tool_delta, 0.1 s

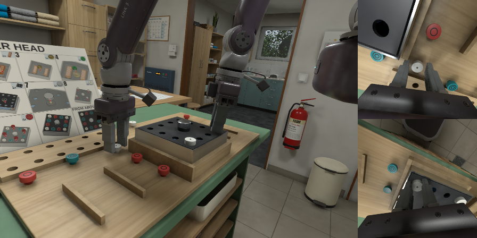R 118 167 528, -10 100 0, -2 0 -100, 24. L -143 226 486, 0 100 1, -42 1 -91, 37. Base. Camera 262, 3 28 96, 100 -9 0

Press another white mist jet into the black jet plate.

R500501500500500500510 L500500500500500500475 B500500500
